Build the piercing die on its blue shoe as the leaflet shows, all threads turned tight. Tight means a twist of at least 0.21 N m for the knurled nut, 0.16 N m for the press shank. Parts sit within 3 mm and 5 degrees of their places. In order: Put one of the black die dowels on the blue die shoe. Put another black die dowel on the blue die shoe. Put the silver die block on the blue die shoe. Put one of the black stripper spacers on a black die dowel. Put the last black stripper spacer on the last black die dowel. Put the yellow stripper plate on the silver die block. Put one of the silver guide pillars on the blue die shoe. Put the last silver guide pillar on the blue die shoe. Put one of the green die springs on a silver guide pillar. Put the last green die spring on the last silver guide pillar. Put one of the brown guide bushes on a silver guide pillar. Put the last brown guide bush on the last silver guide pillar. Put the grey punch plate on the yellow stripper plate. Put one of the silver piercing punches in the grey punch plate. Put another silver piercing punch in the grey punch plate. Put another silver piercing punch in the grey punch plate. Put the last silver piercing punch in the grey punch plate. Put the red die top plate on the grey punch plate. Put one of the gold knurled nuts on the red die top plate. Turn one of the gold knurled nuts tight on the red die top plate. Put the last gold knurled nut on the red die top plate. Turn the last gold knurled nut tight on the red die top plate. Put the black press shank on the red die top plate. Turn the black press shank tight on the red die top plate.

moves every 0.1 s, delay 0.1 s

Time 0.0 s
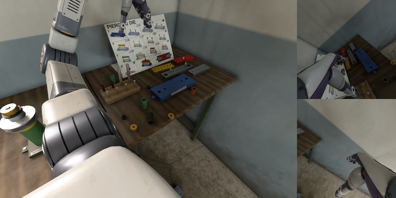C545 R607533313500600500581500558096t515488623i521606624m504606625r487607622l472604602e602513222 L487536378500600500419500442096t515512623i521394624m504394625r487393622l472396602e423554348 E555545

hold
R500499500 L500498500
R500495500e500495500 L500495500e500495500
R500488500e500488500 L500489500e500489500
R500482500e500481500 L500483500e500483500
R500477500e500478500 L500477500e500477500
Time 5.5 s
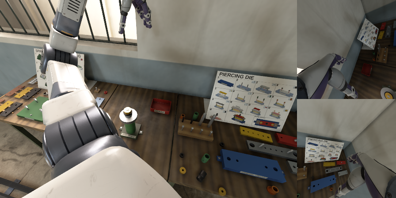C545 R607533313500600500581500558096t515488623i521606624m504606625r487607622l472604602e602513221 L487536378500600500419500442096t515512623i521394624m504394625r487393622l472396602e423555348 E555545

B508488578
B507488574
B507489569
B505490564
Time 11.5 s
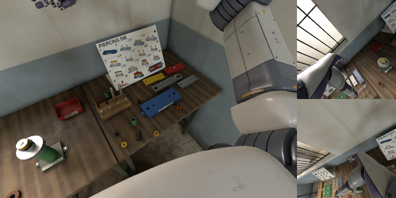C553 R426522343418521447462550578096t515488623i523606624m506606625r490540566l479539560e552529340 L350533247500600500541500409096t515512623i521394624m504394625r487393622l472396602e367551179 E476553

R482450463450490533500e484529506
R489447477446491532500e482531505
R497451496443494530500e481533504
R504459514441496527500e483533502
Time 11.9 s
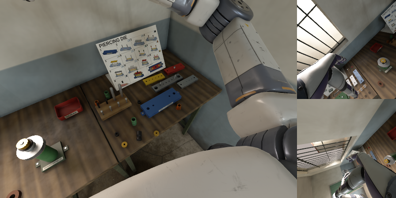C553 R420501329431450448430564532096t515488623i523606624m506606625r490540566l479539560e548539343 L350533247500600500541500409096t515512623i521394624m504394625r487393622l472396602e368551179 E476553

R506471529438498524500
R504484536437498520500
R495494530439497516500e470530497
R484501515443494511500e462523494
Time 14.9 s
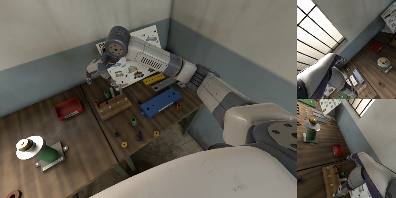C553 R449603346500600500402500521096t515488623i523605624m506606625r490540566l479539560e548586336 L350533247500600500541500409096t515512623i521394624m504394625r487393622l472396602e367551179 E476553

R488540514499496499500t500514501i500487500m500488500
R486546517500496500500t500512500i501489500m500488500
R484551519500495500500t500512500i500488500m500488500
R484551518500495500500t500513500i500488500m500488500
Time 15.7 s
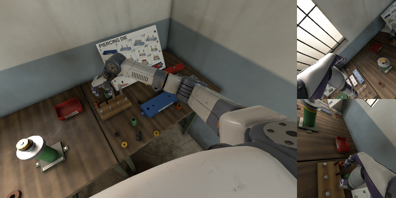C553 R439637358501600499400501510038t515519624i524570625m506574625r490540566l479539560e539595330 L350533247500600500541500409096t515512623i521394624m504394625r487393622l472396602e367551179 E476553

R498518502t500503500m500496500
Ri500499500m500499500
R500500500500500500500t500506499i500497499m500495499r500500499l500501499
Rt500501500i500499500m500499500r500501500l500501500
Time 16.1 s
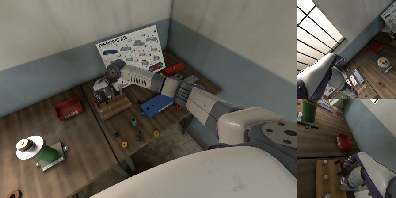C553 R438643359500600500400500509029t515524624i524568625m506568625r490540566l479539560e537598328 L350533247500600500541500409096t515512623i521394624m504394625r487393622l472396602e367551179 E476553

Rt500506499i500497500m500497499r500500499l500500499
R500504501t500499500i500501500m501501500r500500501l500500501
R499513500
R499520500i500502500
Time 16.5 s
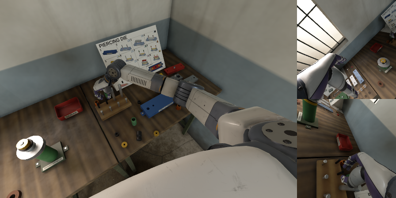C553 R438644359500600500400500509023t515528624i524566625m506566625r490540566l479539559e537598328 L350533247500600500541500409096t515512623i521394624m504394625r487393622l472396602e367551179 E476553

R500521499
R500516500r500500499
hold
hold
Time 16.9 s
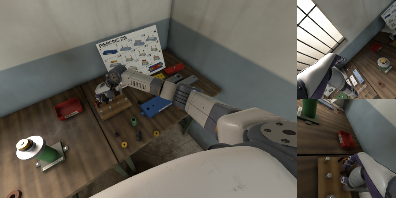C553 R438651359500600499400500509026t515526624i524567625m507567625r490540566l478539560e536600326 L350533247500600500541500409096t515512623i521394624m504394625r487393622l472396602e367551179 E476553

R500500500
hold
Rt500504500i500496500m500496500
hold
Rt500504500i500496500m500495500
Rt500503500i500496500m500495500
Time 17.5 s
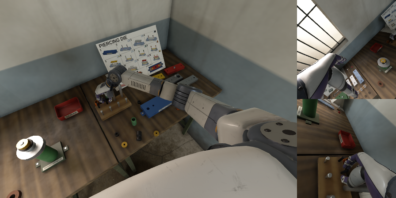C553 R437651359500600500400500509020t515529624i524564625m507564625r490540566l478539560e536601326 L350533247500600500541500409096t515512623i521394624m504394625r487393622l472396602e367551179 E476553

Rt500503500i500496500m500495500
Rt500503500i500495500m500495500
Rt500503500i500495500m500495500
Rt500503500i500495500m500495500
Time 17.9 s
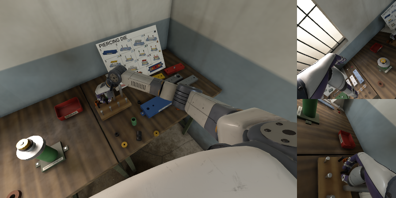C553 R438651359500600500400500509011t515533624i524559625m507558625r490540566l478539560e536601326 L350533247500600500541500409096t515512623i521394624m504394625r487393622l472396602e367551179 E476553

Rt500504500i500495500m500495500
Rt500504500i500495500m499500500
Rt500501499i500499499m499498499l500500499
Rt500504498i499499499m499497498r500500498l500500498
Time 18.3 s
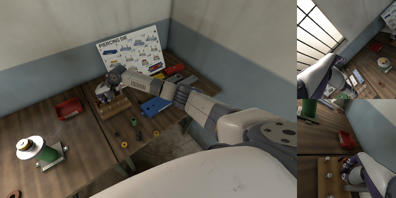C553 R437651359500600500400500509004t515536625i524554626m507555626r490540566l478539560e536601326 L350533247500600500541500409096t515512623i521394624m504394625r487393622l472396602e367551179 E476553

R500498500r500500497l501500497
R500485500t500505499i499498499m500497499r500500497
R500468500r500500497l501500498
R500452501t500504499l500500498
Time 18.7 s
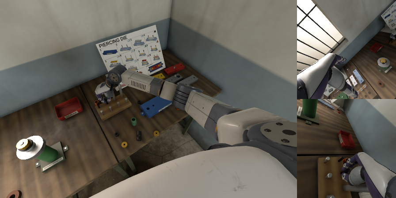C553 R438650359500600499400500509002t515536624i523554625m506554625r490540563l479539557e536600326 L350533247500600500541500409096t515512623i521394624m504394625r487393622l472396602e367551179 E476553

R503444501m500497499r500501498e506478515
R511442502i500498500l500501498e513476516
R522446503
R538459506t499504499r500501499
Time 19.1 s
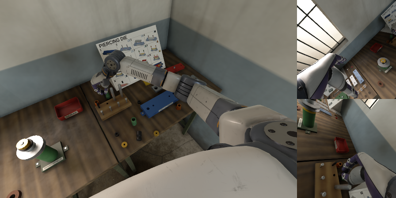C553 R439630359500600500400500509002t516537624i523554625m506554625r490541561l479540555e539593332 L350533247500600500541500409096t515512623i521394624m504394625r487393622l472396602e367552179 E476553

R550472508t499505499i499497499m500496498r500501498
R559486509t499506499l500500499
R562493509
R562497509m500495498r499501499l500501499
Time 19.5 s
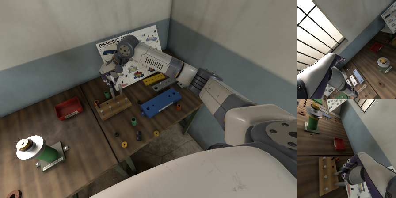C553 R456617362500600500400500509002t515537624i523553625m506553625r490542559l479541554e554589334 L350533247500600500541500409096t515512623i521394624m504394625r487393622l472396602e367552179 E476553

R561497509l500501499
R561498509
R561497509
R561497509
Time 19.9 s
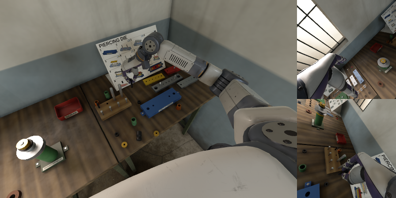C553 R480616366500600500400500509002t515537624i523553625m507553626r490542558l478541553e574588330 L350533247500600500541500409096t515512623i521394624m504394625r487393622l472396602e367552179 E476553

R561497509m499496498r500500499
R561498509t499504498i500498499r500499500
R561498509r500499501l501499501e542482480
R561501509
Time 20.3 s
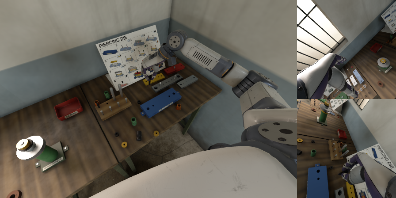C553 R503615369500600500400500509002t515537624i523553625m506553626r490542558l478541553e592584324 L350533247500600500541500409096t515512623i521394624m504394625r487393622l472396602e367552179 E476553

R558507509
R551523508
R540538506
R524551504
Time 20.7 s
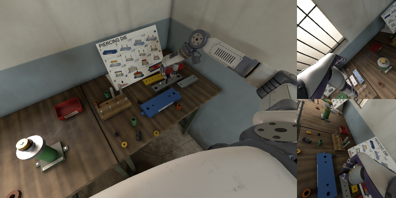C553 R525618373500600500400500509002t515536624i524553625m506553625r490541559l479540553e605577316 L350533247500600500541500409096t515512623i521394624m504394625r487393622l472396602e367551179 E476553

R511555502
R502550500
R500538500
R500521500t499506499
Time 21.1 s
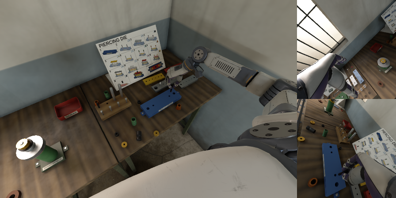C553 R532638374500600499400500509002t515536624i524553625m506553625r490541559l479540554e607582312 L350533247500600500541500409096t515512623i521394624m504394625r487393622l472396602e367551179 E476553

Rt499505499i500499500
R500501499
hold
Rr500500501
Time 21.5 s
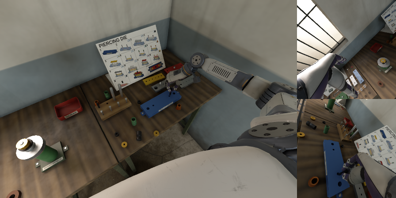C553 R532643374500600499400500509001t515537624i524553625m506553625r490541559l479540554e606585312 L350533247500600500541500409096t515512623i521394624m504394625r487393622l472396602e367551179 E476553

hold
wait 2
R499499501
hold
hold
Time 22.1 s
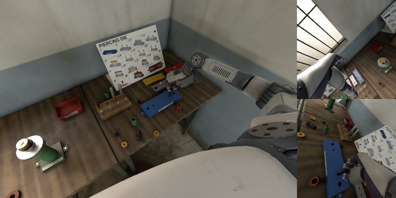C553 R532643374500600500400500509001t515537624i524553625m506553625r490541560l479540554e606584312 L350533247500600500541500409096t515512623i521394624m504394625r487393622l472396602e367551179 E476553

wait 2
R499501500
R498501500499500501500
R497503500
R499505500
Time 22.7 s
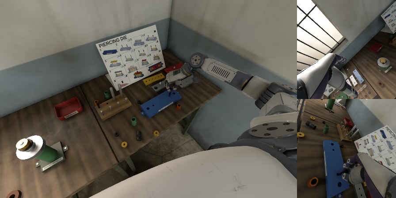C553 R531643374500600499400500509001t515537624i524553625m506553625r490541560l479540554e605585312 L350533247500600500541500409096t515512623i521394624m504394625r487393622l472396602e367551179 E476553

R500507500
R501507499
R500506499
R500506500
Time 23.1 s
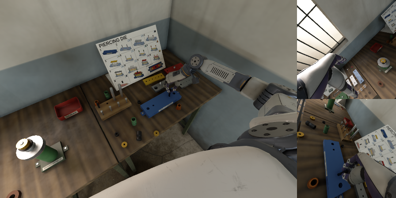C553 R531645374499600499400499509001t515537624i524553625m506553625r490541560l479540554e605586312 L350533247500600500541500409096t515512623i521394624m504394625r487393622l472396602e367551179 E476553

R499506500
R500506500
R500506500
R501506500
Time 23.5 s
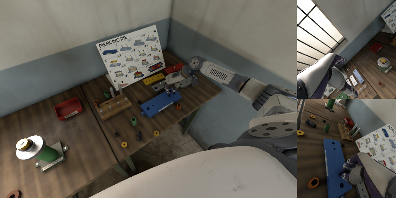C553 R531648374499600499400499509001t515537624i524553625m506553625r490541560l479540554e604587312 L350533247500600500541500409096t515512623i521394624m504394625r487393622l472396602e367551179 E476553

R500506500
R501506500
R500505500
R500503500
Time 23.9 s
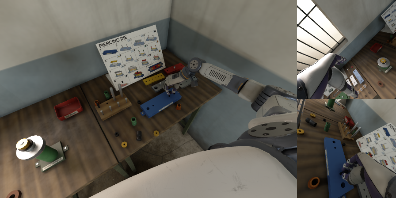C553 R531650374499600499400499509001t515537624i524553625m506553625r490541560l479540554e604588311 L350533247500600500541500409096t515512623i521394624m504394625r487393622l472396602e367551179 E476553

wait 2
Rt500503499m500498499
Rt500501500i500499500m500499500
Rt500498500i500502500m500502500
Rt500496500i500504500m500504500
Rt500492500i501512501m500511500r500500501l500500501
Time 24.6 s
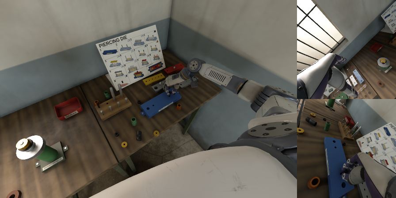C553 R531651374499600499400499509003t515536624i524553625m506554626r490541560l479540554e603588311 L350533247500600500541500409096t515512623i521394624m504394625r487393622l472396602e367551179 E476553

Rt500490500i500513500m500514500r500499503l500499502
Rt500494500m500509500r500498503l500499504
Rr500499503l501499504
Rr500500502
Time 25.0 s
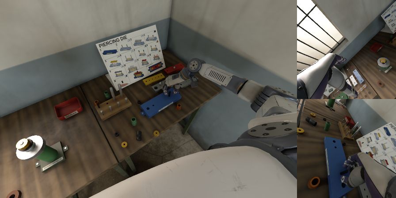C553 R531651374499600499400499509025t515526624i524566625m506567626r490540562l478539556e603588311 L350533247500600500541500409096t515512623i521394624m504394625r487393622l472396602e367551179 E476553

Rr500500502
Rr500500502l500500501
Ri500499500
R500499500
hold
R500493500
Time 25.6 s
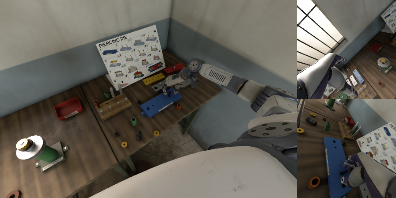C553 R531651374499600499400499509026t515526624i524567625m506567626r490540566l479539559e603588311 L350533247500600500541500409096t515512623i521394624m504394625r487393622l472396602e367551179 E476553

R500480500e505488503
R493468499500499500500
R478465496500496500500
R459472492500492500500
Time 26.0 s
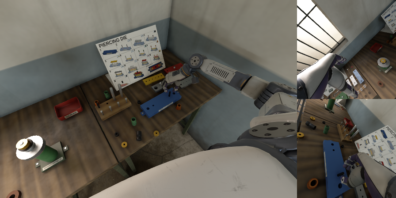C553 R529643373499600499400500508026t515526624i524567625m506567626r490540566l479539559e605585312 L350533247500600500541500409096t515512623i521394624m504394625r487393622l472396602e367551179 E476553

R446484489500489500500
R439493488500488500500
R438497488500488500500
R438497488500488500500
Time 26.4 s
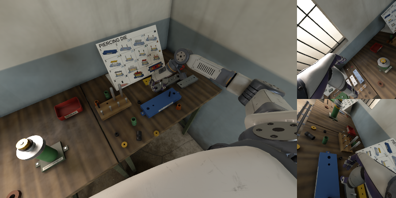C553 R509637369500600499400500494026t515526624i524567625m506567626r490540566l479539559e595588319 L350533247500600500541500409096t515512623i521394624m504394625r487393622l472396602e367551179 E476553

R439497488500488500500
R438498488500488500500
R438498488501489500500e450504517
R438497487501489500500
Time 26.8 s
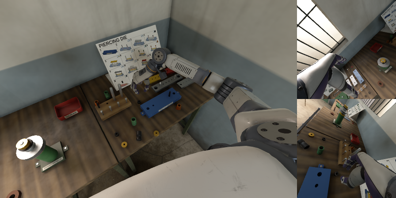C553 R486636365500600499402500478026t515526624i524567625m506567626r490540566l479539559e577593326 L350533247500600500541500409096t515512623i521394624m504394625r487393622l472396602e367551179 E476553

R438497487501488500500
R438497487500488500500
R439497488500488501500
R439497488500488501500
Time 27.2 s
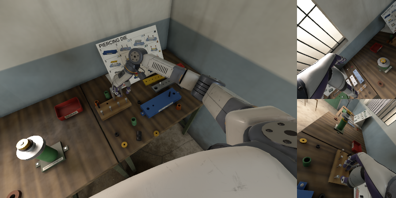C553 R462635359501600499407500463026t515526624i524567625m506567626r490540566l479539559e555594331 L350533247500600500541500409096t515512623i521394624m504394625r487393622l472396602e367551179 E476553

R438498488501488500500
R439500488501489500500
R441505488501489500500
R451513489500491500500
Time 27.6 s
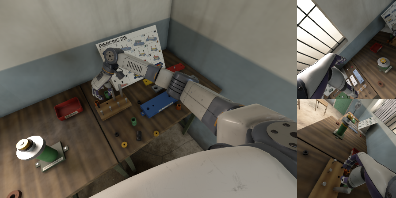C553 R438635355500600499414500449026t515526624i524567625m506567626r490540566l479539559e531591331 L350533247500600500541500409096t515512623i521394624m504394625r487393622l472396602e367551179 E476553

R468522493501494500500
R486525498
R497517500501499501500
hold
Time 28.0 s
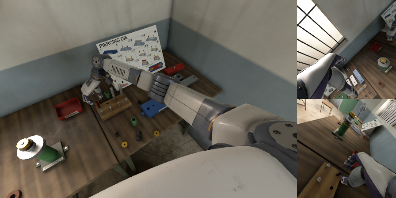C553 R427642352501600500418501443026t515526624i524567625m506567626r490540566l479539559e513587326 L350533248500600500541500409096t515512623i521394624m504394625r487393622l472396602e368551179 E476553

hold
hold
hold
hold
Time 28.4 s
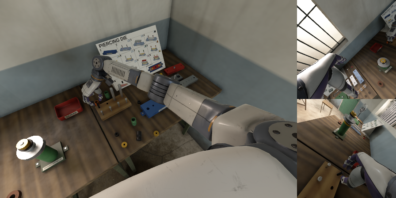C553 R427643352500600500418500442026t515526624i524567625m506567626r490540566l479539559e512588326 L350533247500600500541500409096t515512623i521394624m504394625r487393622l472396602e367552179 E476553

R500509501
R501517501
R500522500e495501497
R500519500e496498499
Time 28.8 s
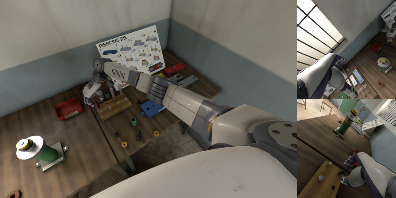C553 R427647353500600500418500442026t515526624i524567625m506567626r490540566l479539559e511589325 L350533247500600500541500409096t515512623i521394624m504394625r487393622l472396602e367552179 E476553

R500512500e497498500
R500505500e499499500
hold
hold
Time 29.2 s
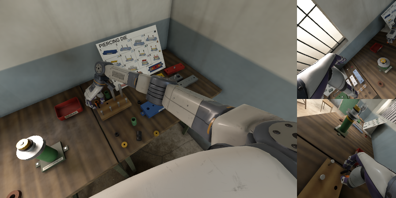C553 R427651352500600500418500442026t515526624i524567625m506567626r490540566l479539559e510588325 L350533247500600500541500409096t515512623i521394624m504394625r487393622l472396602e367551179 E476553

hold
Rt500505500i500495500m500494500
hold
Rt500505500i500495500m500494500
Rt500504500i500495500m500494500
